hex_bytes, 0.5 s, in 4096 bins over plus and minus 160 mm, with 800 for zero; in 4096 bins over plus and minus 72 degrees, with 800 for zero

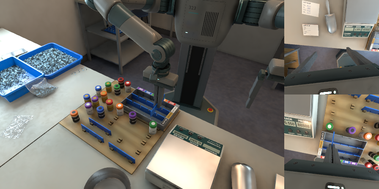R 69 590 597, 0 100 -1, -86 0 51, 2. L 421 452 434, 0 100 0, -93 0 36, 128. Base. Camera 689, 0 67 75, 100 0 0

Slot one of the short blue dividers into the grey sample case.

7AE7F28E67FE80182FFFA8047FF803800800800000800800800
